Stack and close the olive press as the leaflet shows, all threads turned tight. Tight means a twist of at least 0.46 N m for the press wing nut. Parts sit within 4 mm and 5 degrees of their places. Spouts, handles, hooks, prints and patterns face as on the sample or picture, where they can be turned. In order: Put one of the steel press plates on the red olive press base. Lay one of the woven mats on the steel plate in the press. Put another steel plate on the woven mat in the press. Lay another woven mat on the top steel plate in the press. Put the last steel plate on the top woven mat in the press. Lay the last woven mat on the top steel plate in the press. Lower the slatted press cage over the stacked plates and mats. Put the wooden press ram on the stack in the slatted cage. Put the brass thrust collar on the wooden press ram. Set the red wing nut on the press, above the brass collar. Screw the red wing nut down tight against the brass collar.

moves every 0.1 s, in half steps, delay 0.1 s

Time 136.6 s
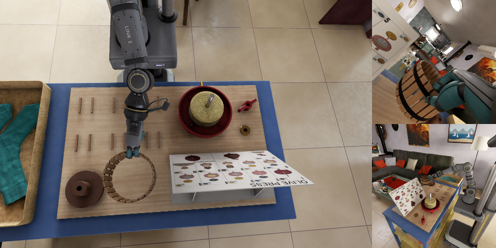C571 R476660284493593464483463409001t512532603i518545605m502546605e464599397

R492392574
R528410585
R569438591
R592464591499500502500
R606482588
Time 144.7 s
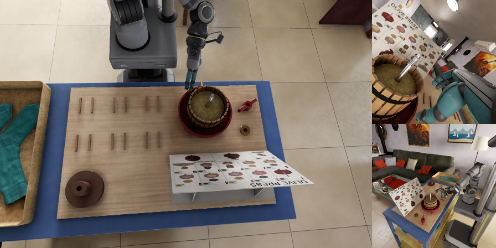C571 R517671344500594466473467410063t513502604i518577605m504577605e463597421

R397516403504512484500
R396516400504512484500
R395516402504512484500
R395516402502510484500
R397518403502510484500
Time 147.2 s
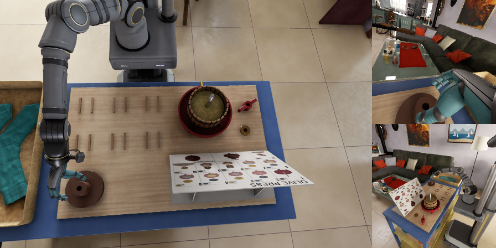C571 R428687257536588470435500424064t512501604i518577605m504578605e430627368

hold
hold
R502500501
R504500501
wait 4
R501522498
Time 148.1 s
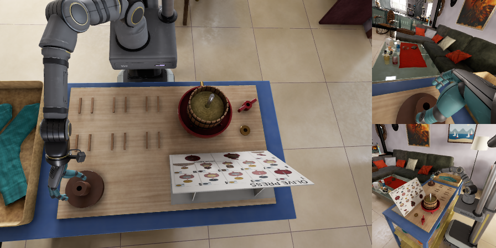C571 R428687257536588470435500424064t512501604i518577605m504578605e431627369

R500542496
R500554496
R499550497
R500546500
R499540502
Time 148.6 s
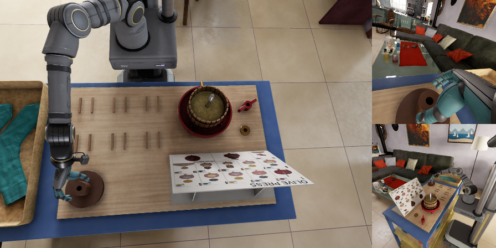C571 R428696256536588470435500424064t512501604i518577605m504578605e431630366

R500528500
hold
hold
Rt500504500i500498500m500497500
Rt500506500i500496500m500495500
Rt500506500i500496500
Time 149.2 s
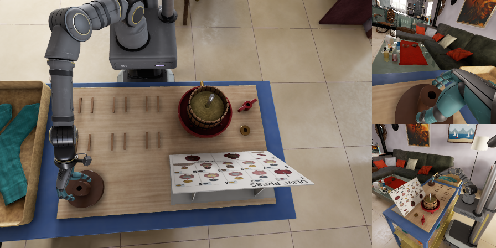C571 R428700256536588470435500424059t513504604i518576605m504575605e431631365

Rt500506500i500496500m500495500
Rt500505500i500495500m500495500
Rt500505500m500495500
Rt500505500i500495500m500495500
Rt500504500i500495500m500495500
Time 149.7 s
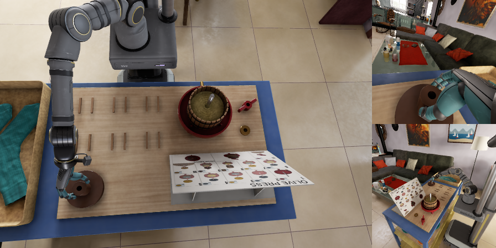C571 R428700256536588470435500424046t513511604i518570605m504569605e431631365

Rt500504500i500495500m500495500
Rt500499500i500495500m500497500
Rt500506499m500498499
Rt501515498i499492499m500496499
R500496500t502522496i499489498m500494498
R500480500
R500460500t501521495i500486497m500491498
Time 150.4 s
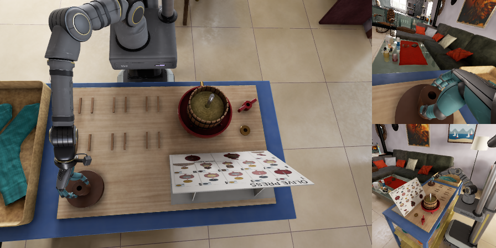C571 R428700256536588470435500424038t513514604i518565606m503565605e431631365

R500442500
R499440502
R499456502
hold
hold
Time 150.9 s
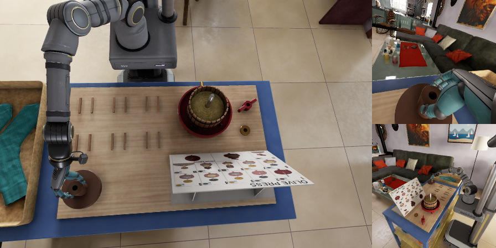C571 R428690256536588470435500424037t512515604i519564605m503565605e431628367

hold
hold
R519486513
R541472528
R572454548e537430539
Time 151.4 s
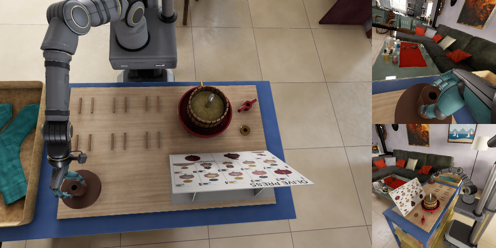C571 R429689257536588470435500424037t512515604i519564605m503565605e432625369

R592442562502500501500e550418550
R606436571e561416561
R611434575502500501500e566420565
R611434575501500503500e566430569
R611432575
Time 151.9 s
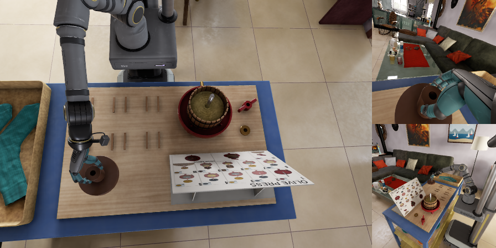C571 R449677270535588470435500424037t512515604i519564605m503565605e444608381

R611432575
R613434576504500501500
R613434574
R612434573
R612432573
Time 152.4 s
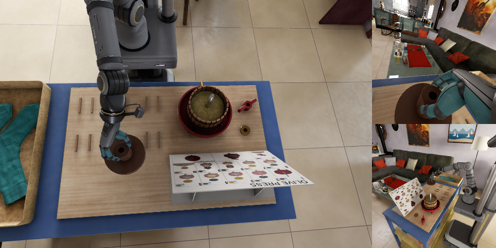C571 R472664286534589470435499424037t512515604i519564605m503565605e457600396

R612432573502500501500
R612432573
R612434573
R611436575502500501500
R613440576
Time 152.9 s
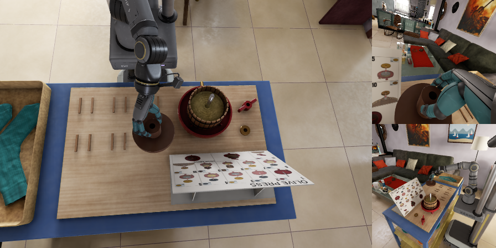C571 R493651300533590471435499424037t512515604i519564605m503565605e463597407

R615448576
R617460577502500501500
R618474578
R620486578504500501500
R617494577
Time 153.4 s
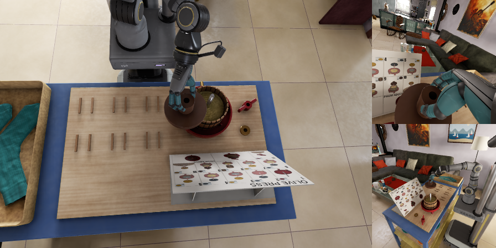C571 R517642316533590471435500424037t512515604i519564605m503565605e466597412

R608502572
R581518553500498500500
R551532534t503521496i498487498m501491498e506510455
R522528515e502506471
R507516505e500504483
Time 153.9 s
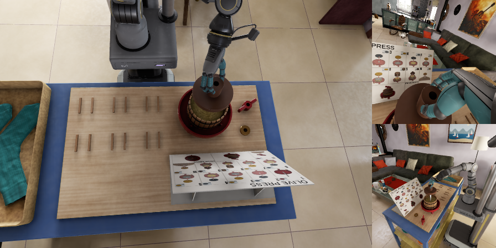C571 R538644330532591472435500424037t513515604i518564605m503565605e468599400

Re501500496
hold
hold
Rt500521495i499487497
hold
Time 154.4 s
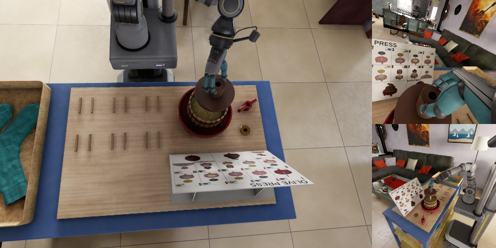C571 R539646331532591472435500424037t514515605i517564606m503565605e468599400

hold
R494498498
hold
R494498498
hold
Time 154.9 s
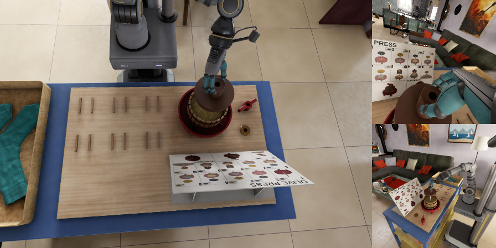C571 R538646331532591472435500424037t513515605i517564605m503565605e468599400

hold
R496508499
R496518500
R496524500
R497524501
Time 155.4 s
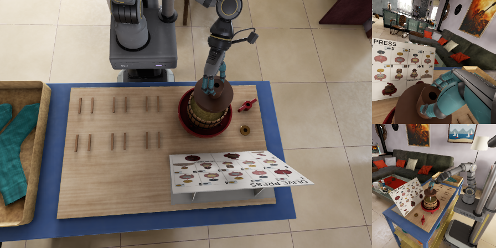C571 R538648331532591473436500424037t513515605i517564605m503565605e468599400

hold
R498508499
hold
hold
hold
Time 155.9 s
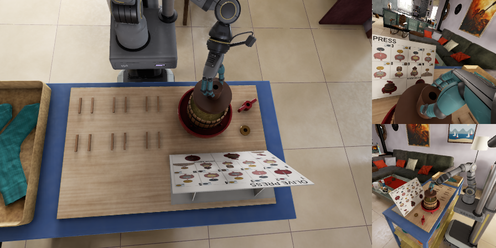C571 R538651331532591473436500424037t513515605i517564605m503565605e468599400

R498520499
R498544499
R498568499
R498576499
R496578499
R496574499t500521495
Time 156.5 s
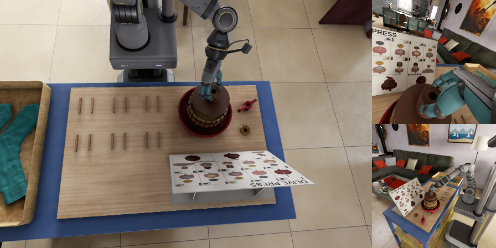C571 R538661331532591472436500424037t513515605i517564605m503565605e469600396

R496562499
R496546499t500516497i500491499m501494499
R496526500t500506500i500497500m500498500
Rt500499500i500501500m500501500
Rt500499500m500501500
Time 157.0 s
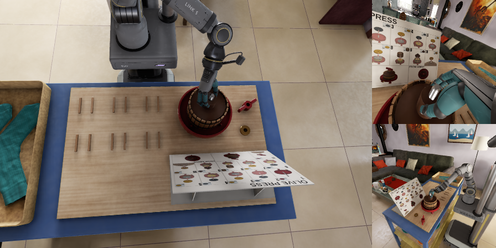C571 R538672331532591472436500424038t513514605i518564606m503565606e470602392

Rt500499500i499502500m500502500
R498500499t500498500i499502500m500503500
Rt500494500i500505500m500505500
Rt499489499i500511499m500510499
Rt500491500i500509500m500508500
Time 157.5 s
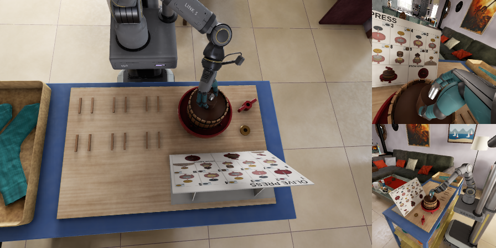C571 R538673331532591473435500424048t513509605i517569606m503570606e470602392

Rt500495500i500505500
R498496499t500499500
R498482499
R498464499
R499444497
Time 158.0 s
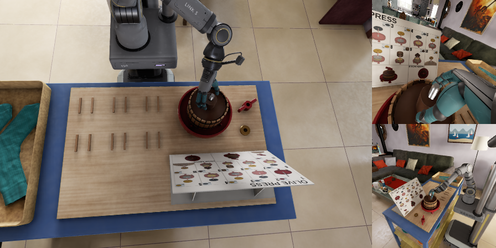C571 R538672331532591473435500424062t513502605i517577606m503576606e470601392

R499430497
R498432499
R498442499
R498464499
hold
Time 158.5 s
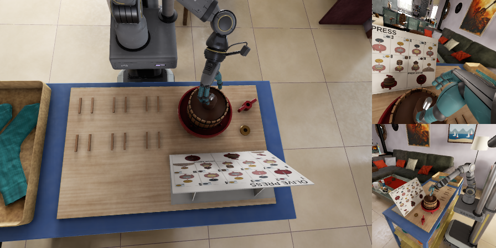C571 R538660331532591473435500424062t513502605i517577606m503576606e469599398

hold
hold
hold
R498484499i500501500
R498468499t500506500i500497500m500498499
R498456499t500501500i500499500m500498500
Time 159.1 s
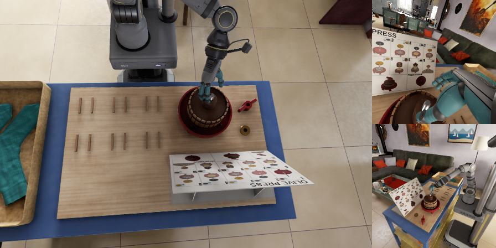C571 R538657331532591473435500424062t513502605i517577606m503576606e469599399

R498458499t500504500i500498500
R496470499t500511500i500493500m500495500
Rt500502500i500499500m500499500
Rt500497500m500501500
R499498497
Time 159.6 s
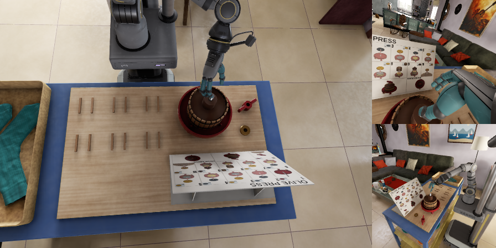C571 R538650331532591473436500424050t513510605i517572606m503573605e468599401

hold
hold
B499503500
B498510500
B496521500
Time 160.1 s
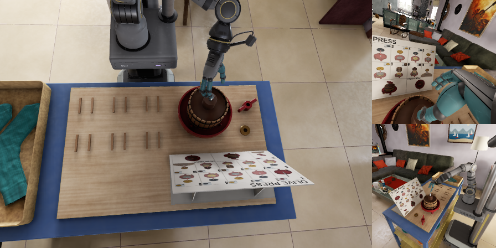C571 R538650331533590473436500424057t513505605i517574606m503574605e470599401

B493533500
B490544500
B489552500
B488559500
B486565500
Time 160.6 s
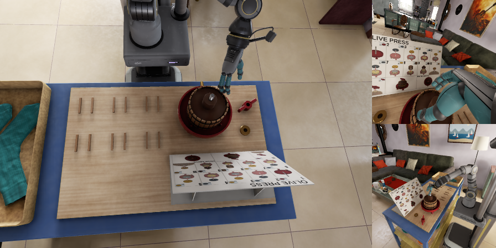C571 R555650336533590473436500424057t513505605i517574606m503574605e486599406

B485569500
B485570500
B486569499
B486566499
B487561500
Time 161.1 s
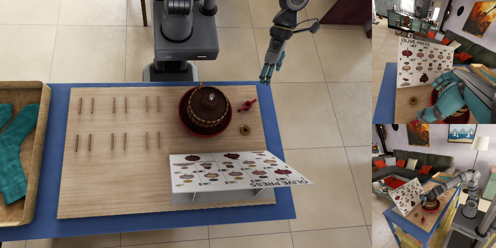C571 R592650347532591472435500424057t513505605i517574606m503574605e525599418

B488554500
B490546500
B492536500
B495525500
B498513500
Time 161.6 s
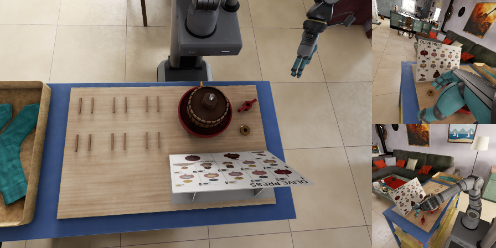C571 R614650354532591472435500424057t513505605i517574606m503574605e544599424

hold
hold
hold
hold
R500500500
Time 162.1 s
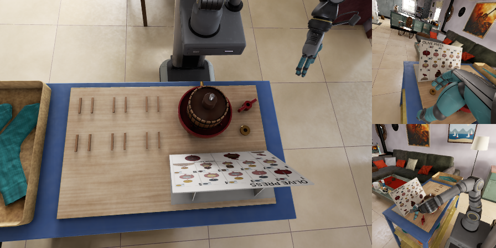C571 R617650354532591472435500424057t513505605i517574606m503574605e548599424

hold
hold
R487518484503500503500
R473538469506500507500
R455566447510500512500
R443584434513500516500
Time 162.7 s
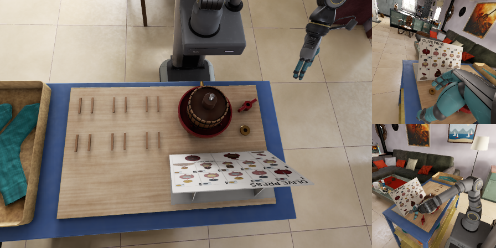C571 R614655350529592475435500424057t513505605i517574606m503574605e547599421

R434596425515500518500
R431602421516500519500
R431602421515500518500
R431602421514500520500
R433602422514500520500e496550420
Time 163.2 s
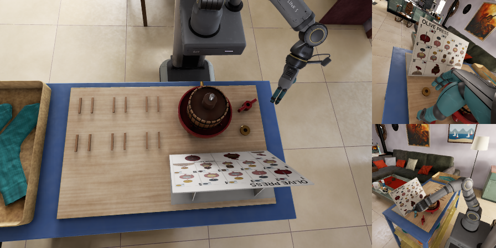C571 R601674336518597484435500424057t513505605i517574606m503574605e547604410

R433602422516500521500e496558418
R432602424516500519500e497564420
R433600426515500518500e501564428
R443586436512500515500e502560441
R455566449508500514500
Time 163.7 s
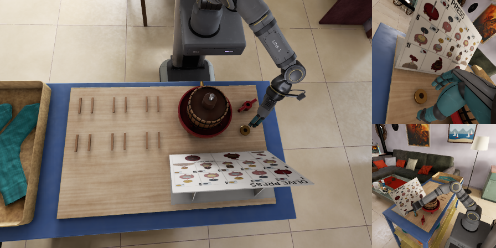C571 R586697319503600497435499424057t513505605i517574606m503574605e546618391

R471540468
hold
hold
R498500499500500500500
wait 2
R499514502
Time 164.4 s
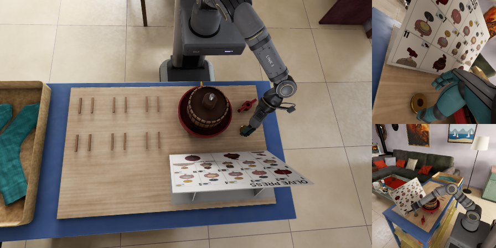C571 R583702315499600499436498424057t513505605i517574606m503574605e547622387

R501530503
R501540503
R501540503
R499534502
R498530499
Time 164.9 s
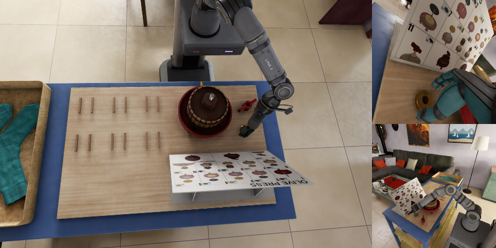C571 R583709316499600499436498424057t513505605i517574606m503574605e548625386

R498520499
hold
hold
Rt500501500i500498500m500497500
Rt500504500i500496500m500495500
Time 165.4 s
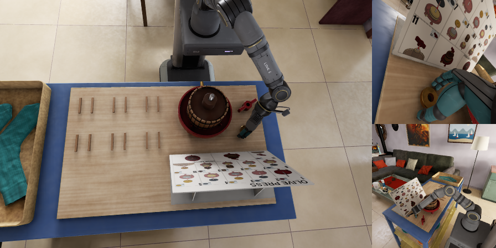C571 R583712316499600499435498424056t513505605i517574606m503574605e549626385

hold
Ri501496500m500495500
Rt500504500i501496500m500495500
Ri500496500m500495500
Rt500504500i500495500m500495500
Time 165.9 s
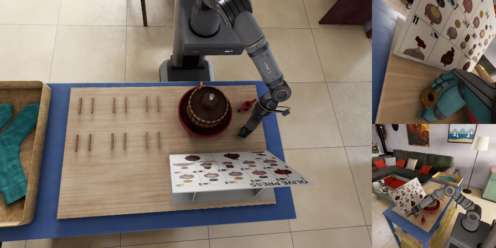C571 R583712316499600499436498424046t513508605i518567606m503566606e549626385

Rt500504500i500495500m500494500
Rt500504500i500494500m500494500
Rt500504500i500494500m500494500
Rt500501500i500494500m500499500
Rt500500499i500494500
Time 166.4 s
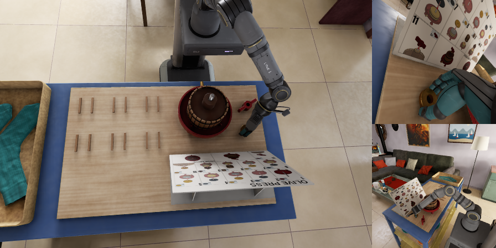C571 R583712316499600499435498424038t513510605i518560606m503560606e549626385

Rt500504499i500498499m500498499
Rt501510499i500496499m500496499
R498498499t501512500i500496499m500496499
R498480499t501510499
R498460499t501510499i499494499m501495499
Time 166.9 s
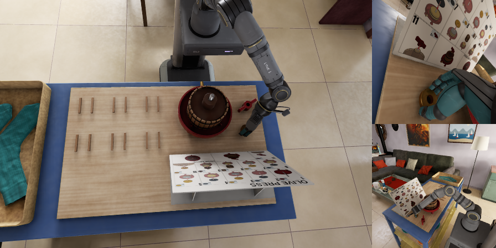C571 R583711316499600499435498424035t513511605i518559606m503559606e549626385

R500444500
R497442501i499493498
R498458499t500511499
Rt500513498i500492498m500494498
Rt500514498i500492498
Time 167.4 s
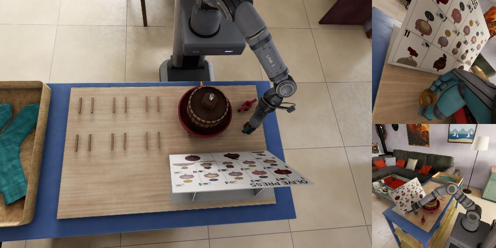C571 R583702316499600498435498424035t513511604i518558605m504559606e548622388

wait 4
R499500502
hold
hold
hold
R488478504e485490505
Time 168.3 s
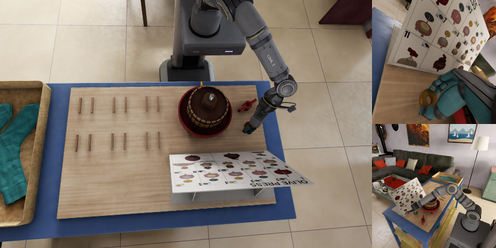C571 R583702316499600498435498424034t513511604i518558605m503559606e548622388

R476454506
R460422511
R450402516
R442388519
R439382520
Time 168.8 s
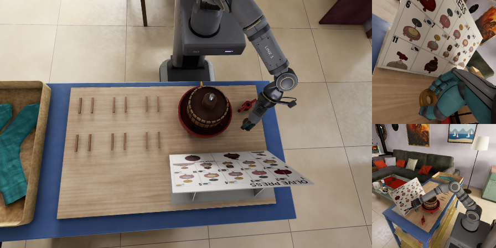C571 R577690318499600498436498424034t513511604i518558605m503559606e542613395

R437380520
R437382520
R430388521
R421396524502500501500e483464575
R404416529
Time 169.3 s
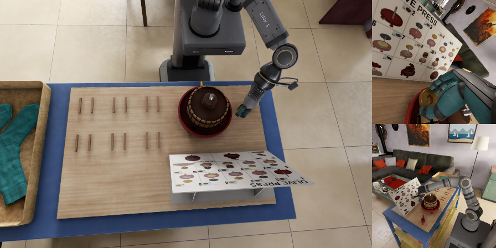C571 R564666322499600498436498424034t513511604i518558605m503559606e537603411

R392434533
R388458533
R394474533
R418502525
R447520517502502501500
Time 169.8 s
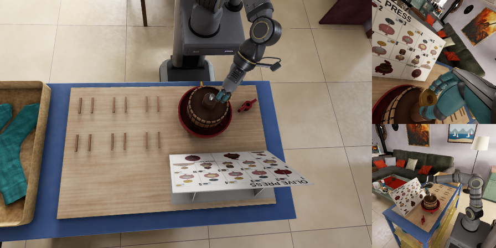C571 R542655329499600499436498423034t513511604i518558605m503559606e539598427

R476524506
R491516501
hold
Rt502514498m500494498
hold
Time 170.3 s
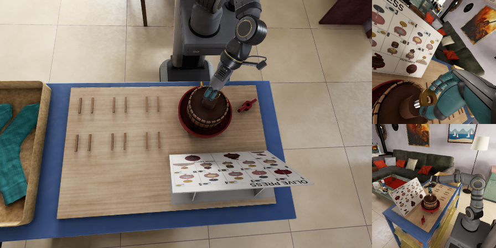C571 R538658330499600499435499424034t513511604i518558605m503559606e539598428

hold
R498510499
R496520499
R496526499
R497524497
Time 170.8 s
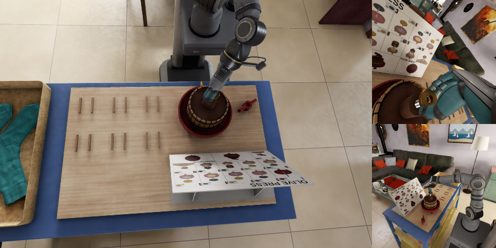C571 R538660330499600500435499424034t514511604i518558605m503559605e539598428

R499516497
hold
Rt499514498
hold
hold
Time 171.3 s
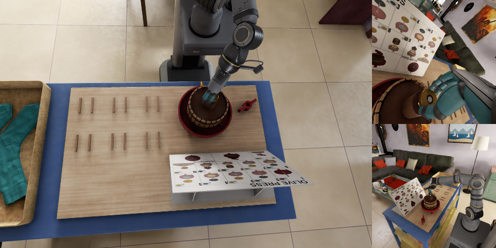C571 R537663330499600500435499424034t514511604i518558605m503558605e538598427

R498514499
R498526499
R498532499
R498528499t500510499i499494499m501495499
R498518499t500503500i500498500m500498500
